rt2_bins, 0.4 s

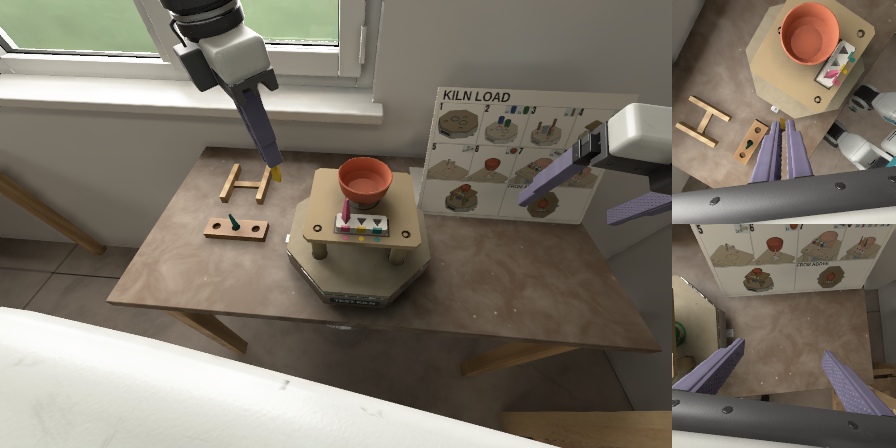R 465 -277 238, 30 -2 -95, -9 -100 0, 112. L 429 183 282, 10 -10 -99, -67 -74 0, 8. Base. Camera 142 16 524, 59 13 -80, 22 -98 0

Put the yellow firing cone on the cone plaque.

0 128 128 128 128 128 128 32 125 88 142 127 128 70 245 128 128 128
